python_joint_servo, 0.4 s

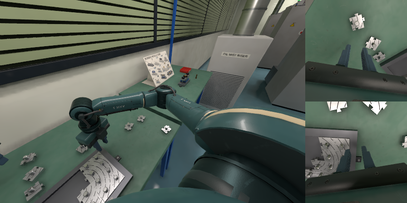R joints 75 22 -80 99 -103 96 43, 433 -45 73, 0 -1 -100, 52 -85 0, 28. L joints 100 35 -111 67 -76 80 -10, 580 262 110, 0 0 -100, -64 -77 0, 28. Torso joints 402. Base. Camera 96 -56 495, 62 -52 -59, -64 -77 0
right.servo_j([1.308, 0.386, -1.399, 1.723, -1.801, 1.681, 0.757])
right.gripper.move(0.028)
left.servo_j([1.747, 0.607, -1.933, 1.166, -1.329, 1.390, -0.178])
left.gripper.move(0.028)
torso.move(0.402)
base.move(0.000, 0.000, 0.000)

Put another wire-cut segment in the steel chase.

right.servo_j([1.343, 0.613, -1.417, 1.707, -1.756, 1.620, -0.166])
